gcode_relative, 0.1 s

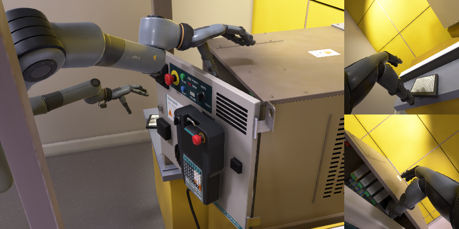R 708 -16 1139, 62 -9 -78, 77 28 58, 96, tips 17 -13 122, 29 106 123, 6 107 125, -18 107 121. L 504 652 710, 64 8 -77, -75 -19 -64, 96, tips 17 13 122, 29 -105 124, 6 -107 124, -18 -107 121. Camera 395 -837 1456, 16 86 -48, 98 -21 -5

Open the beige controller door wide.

T1 G91 G1 X-7.4 Y-1.6 Z-0.7 A-0.7 B-0.2 C-1.7 S96.0
T2 G91 G1 X0.0 Y0.0 Z0.0 A0.0 B0.0 C0.0 S95.4
